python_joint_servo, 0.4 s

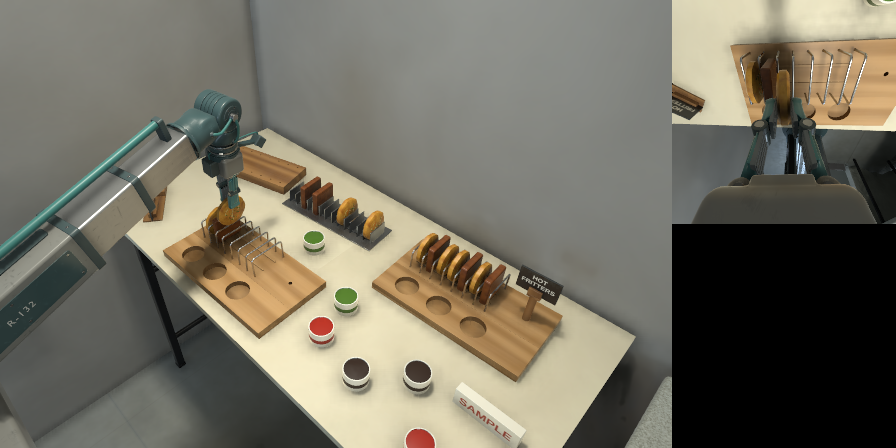R joints -11 102 108 108 4 -101 11, 698 141 936, 0 6 -100, 2 -100 -6, 16. Torso joints 531. Base. Camera 224 -673 1636, 54 54 -65, 71 -71 0
arm.servo_j([-0.194, 1.784, 0.108, 0.108, 0.061, -1.770, 0.184])
arm.gripper.move(0.016)
torso.move(0.531)
base.move(0.000, 0.000, 0.000)

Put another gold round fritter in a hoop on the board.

arm.servo_j([-0.191, 1.765, 0.106, 0.106, 0.062, -1.752, 0.180])
